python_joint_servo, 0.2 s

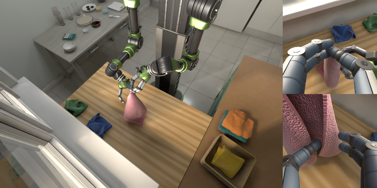R joints -8 -5 106 60 -88 28, 510 9 977, 62 59 -51, 74 -66 14, 30, tips 0 -24 145, 12 23 147, -12 23 147. L joints -9 -8 139 46 -90 68, 493 57 1137, 79 -27 -56, -40 -90 -14, 0, tips 0 2 140, 12 -3 143, -12 -6 145. Torso joints 708. Base. Camera 820 407 1833, -40 -35 -85, -57 82 -7
right.servo_j([-0.147, -0.096, 1.857, 1.046, -1.535, 0.489])
right.gripper.move(0.030)
right.move_thumb(0.000, -0.024, 0.145)
right.move_index(0.012, 0.023, 0.147)
right.move_middle(-0.012, 0.023, 0.147)
left.servo_j([-0.150, -0.140, 2.433, 0.811, -1.567, 1.180])
left.gripper.move(0.000)
left.move_thumb(0.000, 0.002, 0.140)
left.move_index(0.012, -0.003, 0.143)
left.move_middle(-0.012, -0.006, 0.145)
torso.move(0.708)
base.move(0.000, 0.000, 0.000)

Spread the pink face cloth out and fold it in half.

right.servo_j([-0.155, -0.125, 1.846, 1.047, -1.463, 0.449])
left.move_thumb(0.000, -0.008, 0.135)
left.move_index(0.012, 0.007, 0.138)
left.move_middle(-0.012, 0.007, 0.139)
